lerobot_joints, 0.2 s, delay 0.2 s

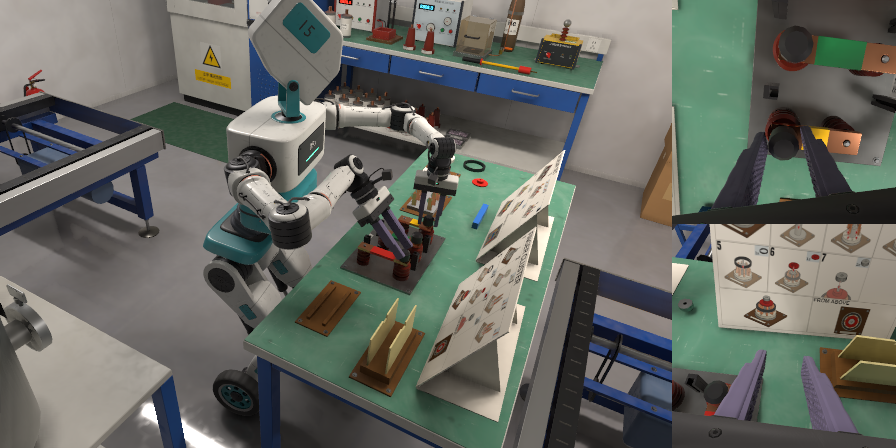R joints 100 46 -91 134 -124 95 96, 486 -184 153, 69 -12 -72, -17 -98 -1, 43. L joints 91 25 -85 83 -90 96 -26, 512 114 71, -1 1 -100, -99 -10 1, 41. Torso joints 272. Base. Camera 627 -1262 938, -25 79 -56, 94 33 6
{"right_j1.pos": 100.2, "right_j2.pos": 46.4, "right_j3.pos": -91.0, "right_j4.pos": 133.8, "right_j5.pos": -124.4, "right_j6.pos": 94.7, "right_j7.pos": 95.7, "right_grip.pos": 34, "left_j1.pos": 90.7, "left_j2.pos": 25.2, "left_j3.pos": -85.1, "left_j4.pos": 83.3, "left_j5.pos": -89.8, "left_j6.pos": 95.7, "left_j7.pos": -26.1, "left_grip.pos": 32, "t1.pos": 272.2, "forward.pos": 0.0, "left.pos": 0.0, "turn_left.pos": 0.0}

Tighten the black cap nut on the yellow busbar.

{"right_j1.pos": 100.1, "right_j2.pos": 46.4, "right_j3.pos": -91.1, "right_j4.pos": 133.8, "right_j5.pos": -124.6, "right_j6.pos": 94.7, "right_j7.pos": 95.7, "right_grip.pos": 34, "left_j1.pos": 91.0, "left_j2.pos": 25.5, "left_j3.pos": -85.7, "left_j4.pos": 83.5, "left_j5.pos": -89.5, "left_j6.pos": 95.0, "left_j7.pos": 23.9, "left_grip.pos": 32, "t1.pos": 273.1, "forward.pos": 0.0, "left.pos": 0.0, "turn_left.pos": 0.0}
